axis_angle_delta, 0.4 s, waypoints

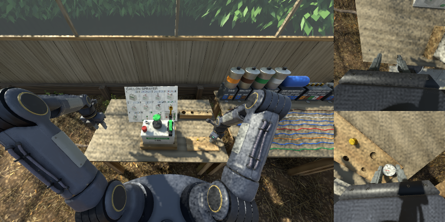R 443 -345 26, 0 0 -100, 70 -71 0, 36. L 441 420 195, 0 0 -100, 0 -100 0, 44. Base. Head 0 49. Camera 51 0 798, 66 0 -75, 0 -100 0

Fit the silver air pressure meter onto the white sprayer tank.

right position: 0.5 3.9 5.9; rotation: 0.03 -1.00 0.04 0.1; gripper: 0.0
left position: 0.0 0.0 0.0
base: 0.0 0.0 0.0
